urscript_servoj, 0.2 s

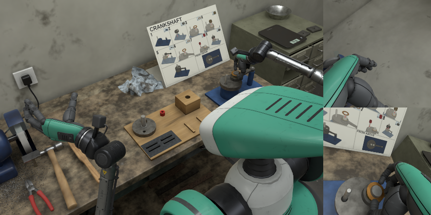R joints 72 91 -56 102 68 -64 54, 524 -501 115, 13 12 -98, 81 -58 4, 21, tips 17 21 107, 17 71 108, 7 44 67, -10 41 60, -21 38 55. L joints 43 33 3 140 -2 -78 117, 506 304 423, 94 -31 17, -29 -95 -11, 96, tips 15 12 123, 21 -106 124, 4 -106 125, -13 -107 122, -28 -104 102. Torso joints 218. Base. Camera -171 461 938, 60 -46 -66, -63 -77 -3
servoj([1.2597, 1.5847, -0.9749, 1.7846, 1.1865, -1.1240, 0.9498]) # right
rq_move(199) # right
set_thumb([0.017, 0.021, 0.107]) # right
set_index([0.017, 0.071, 0.108]) # right
set_middle([0.007, 0.044, 0.067]) # right
set_ring([-0.010, 0.041, 0.060]) # right
set_little([-0.021, 0.038, 0.055]) # right
servoj([0.7485, 0.5838, 0.0489, 2.4449, -0.0388, -1.3680, 2.0379]) # left
rq_move(0) # left
set_thumb([0.015, 0.012, 0.123]) # left
set_index([0.021, -0.106, 0.124]) # left
set_middle([0.004, -0.106, 0.125]) # left
set_ring([-0.013, -0.107, 0.122]) # left
set_little([-0.028, -0.104, 0.102]) # left
set_torso([0.218])
set_base([0.000, 0.000, 0.0000])

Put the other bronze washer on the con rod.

servoj([1.2485, 1.5911, -0.9833, 1.7902, 1.1817, -1.1065, 0.9585]) # right
rq_move(208) # right
set_thumb([0.016, 0.023, 0.105]) # right
set_index([0.017, 0.068, 0.106]) # right
set_little([-0.021, 0.039, 0.055]) # right
set_base([0.000, 0.000, 0.0001])
